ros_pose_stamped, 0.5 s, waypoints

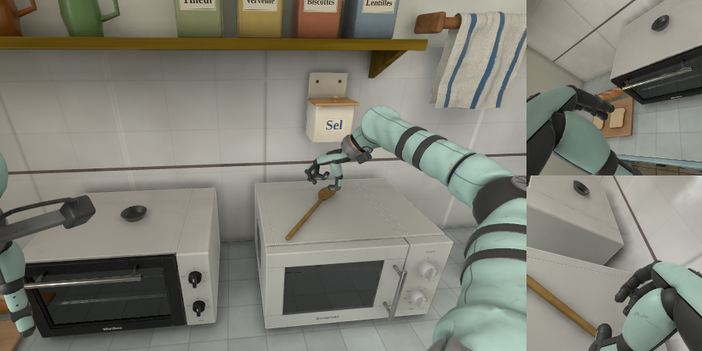R 391 -631 108, 4 9 -100, 99 16 5, 18, tips 14 18 91, 14 61 91, 5 36 62. L 404 -42 192, 0 0 -100, -100 0 0, 81, tips 13 10 103, 18 -89 104, 3 -89 105. Camera 61 -70 444, 62 -65 -43, -72 -69 1
right_pose: {position: {x: 0.3907, y: -0.6311, z: 0.1076}, orientation: {x: -0.646, y: -0.762, z: -0.047, w: 0.016}}
right_gripper: {position: 0.0180}
right_thumb: {thumb_x: 0.0141, thumb_y: 0.0180, thumb_z: 0.0908}
right_index: {index_x: 0.0138, index_y: 0.0610, index_z: 0.0911}
right_middle: {middle_x: 0.0054, middle_y: 0.0363, middle_z: 0.0620}
left_pose: {position: {x: 0.4044, y: -0.0424, z: 0.1916}, orientation: {x: 0.707, y: -0.707, z: -0.001, w: 0.000}}
left_gripper: {position: 0.0806}
left_thumb: {thumb_x: 0.0127, thumb_y: 0.0103, thumb_z: 0.1033}
left_index: {index_x: 0.0178, index_y: -0.0890, index_z: 0.1043}
left_middle: {middle_x: 0.0034, middle_y: -0.0895, middle_z: 0.1053}

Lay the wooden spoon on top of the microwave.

right_pose: {position: {x: 0.3884, y: -0.6310, z: 0.1080}, orientation: {x: -0.642, y: -0.765, z: -0.045, w: 0.013}}
right_gripper: {position: 0.0181}
right_thumb: {thumb_x: 0.0140, thumb_y: 0.0181, thumb_z: 0.0908}
right_index: {index_x: 0.0135, index_y: 0.0600, index_z: 0.0909}
right_middle: {middle_x: 0.0054, middle_y: 0.0363, middle_z: 0.0622}
left_pose: {position: {x: 0.4034, y: -0.0421, z: 0.1920}, orientation: {x: 0.707, y: -0.707, z: 0.000, w: 0.000}}
